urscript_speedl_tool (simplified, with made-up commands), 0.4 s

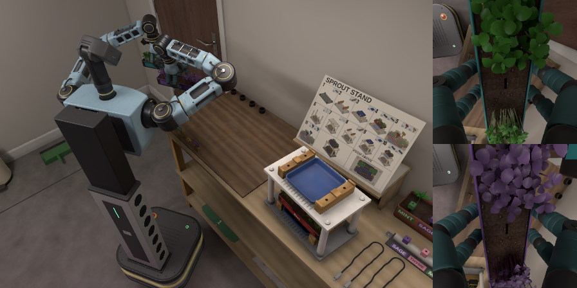R -259 872 1329, 13 97 22, 45 -25 86, 54, tips 18 -35 131, 19 35 131, -19 35 131, -19 -35 131. L -357 873 1507, 8 99 12, 46 -14 88, 53, tips 19 34 131, 19 -35 131, -19 -35 131, -19 34 131. Base. Camera 1254, -7 70 71, 100 10 0

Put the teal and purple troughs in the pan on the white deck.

right: speedl(in_tool([-0.009, -0.002, -0.001, 0.00, 0.01, 0.00]), a=5)
right: rq_move(165)
right: set_thumb([0.000, 0.000, 0.000])
right: set_index([0.000, 0.000, 0.000])
right: set_middle([0.000, 0.000, 0.000])
right: set_ring([0.000, 0.000, 0.000])
left: speedl(in_tool([-0.009, -0.002, -0.002, 0.00, 0.01, 0.00]), a=5)
left: rq_move(168)
left: set_thumb([0.000, 0.000, 0.000])
left: set_index([0.000, 0.000, 0.000])
left: set_middle([0.000, 0.000, 0.000])
left: set_ring([0.000, 0.000, 0.000])
set_base([-0.093, -0.190, -0.174])
